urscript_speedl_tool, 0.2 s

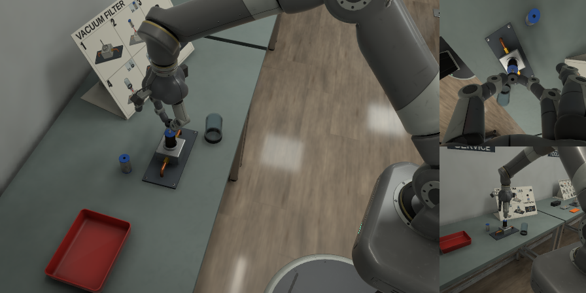R -96 777 707, 0 100 0, -70 0 72, 18, tips 0 -22 175, 30 95 176, 0 19 177, -30 100 175. Camera 936, 4 78 62, 100 -5 0

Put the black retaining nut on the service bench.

speedl(in_tool([-0.011, -0.027, -0.036, 0.00, 0.01, 0.36]), a=5)
rq_move(249)
set_thumb([0.000, 0.000, 0.000])
set_index([0.000, 0.000, 0.000])
set_middle([0.000, 0.000, 0.000])
set_ring([0.000, 0.000, 0.000])
